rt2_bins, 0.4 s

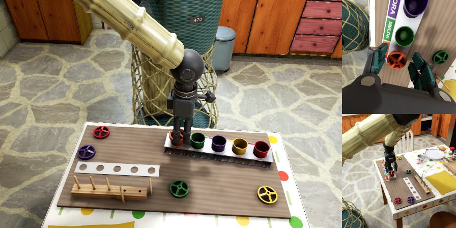R 570 -200 792, 1 1 -100, 87 -50 0, 63. Camera 1096 -445 1401, -68 26 -68, 35 94 2

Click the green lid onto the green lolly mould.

0 161 116 147 126 128 128 97
